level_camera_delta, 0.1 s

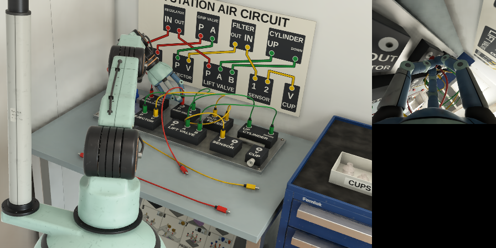R 26 863 1714, 67 71 -20, 69 -70 -20, 1, tips 0 -4 141, 10 2 144, -11 2 144. Base. Camera 934, 3 49 87, 100 -6 0

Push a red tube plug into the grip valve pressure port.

R500501500500500500512t500512492i473489480m527489480 B500500500
